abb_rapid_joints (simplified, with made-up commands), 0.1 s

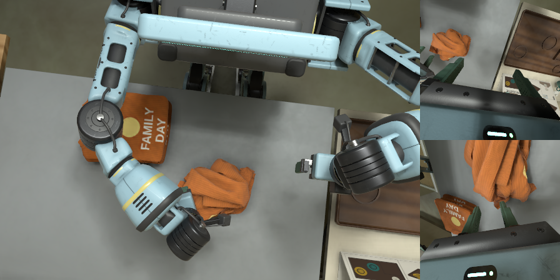R joints 141 8 -101 61 -59 108 -60, 547 -67 921, -35 -11 -93, 85 37 -36, 43. L joints 166 41 -89 92 -55 115 -121, 446 228 1135, 0 0 -100, 0 100 0, 110. Torso joints 284. Base. Camera 509 -16 2002, -11 -1 -99, -12 99 0
T_ROB_R: MoveAbsJ [140.5,7.7,-101.1,60.7,-59.4,107.7,-59.7], v10, fine, tool0;
T_ROB_R: g_MoveTo 43.0;
T_ROB_L: MoveAbsJ [166.0,41.2,-89.2,92.4,-55.3,115.1,-120.5], v10, fine, tool0;
T_ROB_L: g_MoveTo 110.0;
Set_torso [283.8];
Set_base [0.0,0.0,0.0];

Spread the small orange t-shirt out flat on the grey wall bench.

T_ROB_R: MoveAbsJ [139.1,6.8,-101.9,57.9,-57.5,108.6,-54.0], v150, fine, tool0;
T_ROB_R: g_MoveTo 41.0;
Set_base [-0.2,-0.2,0.0];
